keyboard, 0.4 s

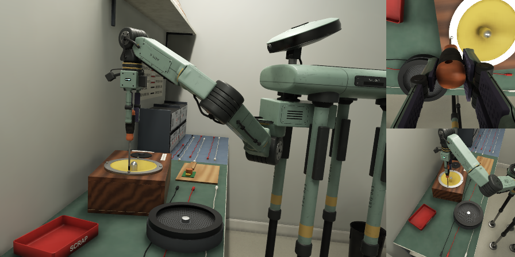R -195 138 1055, 0 100 0, 10 0 99, 31. Base. Camera 462, 1 15 99, 100 -7 0

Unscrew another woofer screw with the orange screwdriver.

> a1 w1 e49 x31
